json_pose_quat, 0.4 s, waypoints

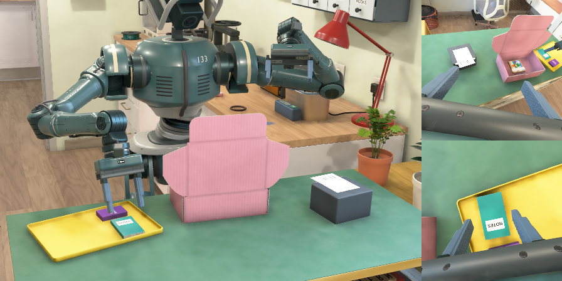R 603 -257 65, 41 9 -91, 21 -98 0, 68. L 353 264 308, 77 -30 -56, -38 -92 -4, 110. Base. Camera 1960 -426 697, -91 26 -32, 27 96 2
{"right": {"position": [0.603, -0.257, 0.065], "rotation": [0.022, -0.971, -0.105, -0.213], "gripper": 0.068}, "left": {"position": [0.353, 0.264, 0.308], "rotation": [0.076, 0.865, -0.182, 0.461], "gripper": 0.110}, "base": [0.000, 0.000, 0.000]}

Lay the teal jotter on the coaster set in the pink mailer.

{"right": {"position": [0.610, -0.255, 0.022], "rotation": [0.021, -0.971, -0.105, -0.214]}}
